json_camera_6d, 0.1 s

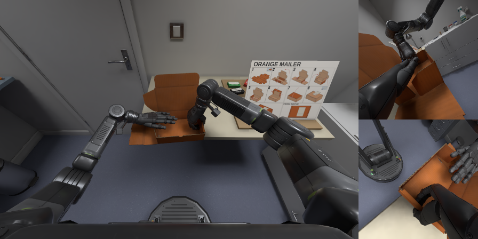R 112 32 672, 43 48 77, -86 47 19, 8, tips 16 38 122, 23 62 123, 6 60 122, -10 42 58, -22 41 53. L -100 59 668, 48 61 64, -87 40 28, 30, tips 56 -104 74, 27 -144 97, 4 -154 102, -17 -142 101, -40 -123 85. Base. Camera 1445, 0 -64 -77
{"right": {"position": [0.112, 0.032, 0.672], "rotation": [0.266, 0.742, -0.616, -0.864, 0.466, 0.189], "gripper": 0.008, "thumb": [0.016, 0.038, 0.122], "index": [0.023, 0.062, 0.123], "middle": [0.006, 0.060, 0.122], "ring": [-0.010, 0.042, 0.058], "little": [-0.022, 0.041, 0.053]}, "left": {"position": [-0.100, 0.059, 0.668], "rotation": [0.086, 0.688, -0.720, -0.874, 0.399, 0.278], "gripper": 0.030, "thumb": [0.056, -0.104, 0.074], "index": [0.027, -0.144, 0.097], "middle": [0.004, -0.154, 0.102], "ring": [-0.017, -0.142, 0.101], "little": [-0.040, -0.123, 0.085]}, "base": [0.000, 0.000, 0.000]}

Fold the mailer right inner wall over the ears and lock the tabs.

{"right": {"position": [0.111, 0.034, 0.674], "rotation": [0.266, 0.741, -0.617, -0.864, 0.467, 0.189], "gripper": 0.000, "thumb": [0.018, 0.062, 0.111], "index": [0.022, 0.051, 0.120], "middle": [0.006, 0.050, 0.119], "ring": [-0.010, 0.042, 0.057], "little": [-0.021, 0.042, 0.052]}, "left": {"position": [-0.101, 0.059, 0.668], "rotation": [0.086, 0.688, -0.720, -0.874, 0.399, 0.277], "gripper": 0.029, "thumb": [0.056, -0.104, 0.074], "index": [0.027, -0.143, 0.097], "middle": [0.004, -0.153, 0.102], "ring": [-0.017, -0.145, 0.097], "little": [-0.040, -0.123, 0.085]}, "base": [0.000, 0.000, 0.000]}
